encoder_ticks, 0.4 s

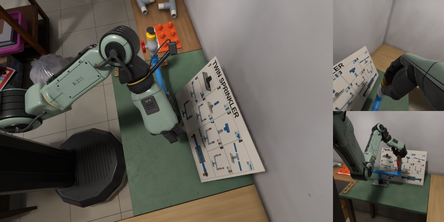R joints -1 20 100 -40 -101 85, 652 -125 311, 31 -3 -95, -4 -100 2, 25, tips 21 32 148, 30 77 150, 8 77 149, -13 52 68. Torso joints 840. Base. Camera 595 -270 821, 8 34 -94, 96 -28 -2
2042,2274,3185,1598,901,3010,25,21,32,148,30,77,150,8,77,149,-13,52,68,840,0,0,2048

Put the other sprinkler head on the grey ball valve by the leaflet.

2042,2265,3161,1602,925,3030,11,24,67,136,28,57,143,7,62,143,-13,52,67,840,0,0,2048
